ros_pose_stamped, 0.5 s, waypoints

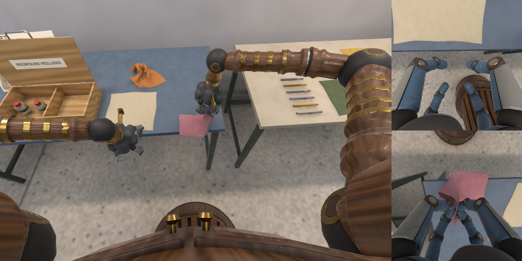R 622 -86 121, 0 11 -99, 71 70 8, 5, tips 0 -14 174, 10 2 173, -1 11 173, -11 -5 174. L 502 277 59, 34 0 -94, 66 -71 24, 70, tips 0 45 179, 45 0 179, 0 -45 179, -44 0 179. Base. Camera 105 -4 793, 51 -4 -86, -7 -100 0
right_pose: {position: {x: 0.6224, y: -0.0857, z: 0.1211}, orientation: {x: -0.383, y: -0.922, z: -0.051, w: 0.022}}
right_gripper: {position: 0.0054}
right_thumb: {thumb_x: 0.0000, thumb_y: -0.0137, thumb_z: 0.1741}
right_index: {index_x: 0.0100, index_y: 0.0024, index_z: 0.1728}
right_middle: {middle_x: -0.0010, middle_y: 0.0113, middle_z: 0.1730}
right_ring: {ring_x: -0.0112, ring_y: -0.0051, ring_z: 0.1742}
left_pose: {position: {x: 0.5017, y: 0.2765, z: 0.0589}, orientation: {x: 0.912, y: 0.374, z: 0.157, w: 0.066}}
left_gripper: {position: 0.0698}
left_thumb: {thumb_x: 0.0000, thumb_y: 0.0447, thumb_z: 0.1790}
left_index: {index_x: 0.0446, index_y: 0.0001, index_z: 0.1790}
left_middle: {middle_x: -0.0001, middle_y: -0.0447, middle_z: 0.1789}
left_ring: {ring_x: -0.0444, ring_y: 0.0000, ring_z: 0.1793}
base: {forward: 0.0000, left: 0.0000, turn_left: 0.000}

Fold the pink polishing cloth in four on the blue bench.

right_pose: {position: {x: 0.6221, y: -0.0566, z: 0.1108}, orientation: {x: -0.384, y: -0.923, z: 0.022, w: -0.006}}
right_gripper: {position: 0.0000}
right_thumb: {thumb_x: 0.0000, thumb_y: -0.0011, thumb_z: 0.1662}
right_index: {index_x: -0.0082, index_y: 0.0000, index_z: 0.1603}
right_middle: {middle_x: 0.0000, middle_y: -0.0078, middle_z: 0.1599}
right_ring: {ring_x: 0.0088, ring_y: 0.0001, ring_z: 0.1604}
left_pose: {position: {x: 0.5018, y: 0.2765, z: 0.0589}, orientation: {x: 0.912, y: 0.374, z: 0.157, w: 0.067}}
left_gripper: {position: 0.0697}
left_thumb: {thumb_x: 0.0000, thumb_y: 0.0448, thumb_z: 0.1789}
left_index: {index_x: 0.0446, index_y: 0.0001, index_z: 0.1789}
left_middle: {middle_x: -0.0001, middle_y: -0.0448, middle_z: 0.1789}
left_ring: {ring_x: -0.0445, ring_y: 0.0000, ring_z: 0.1792}
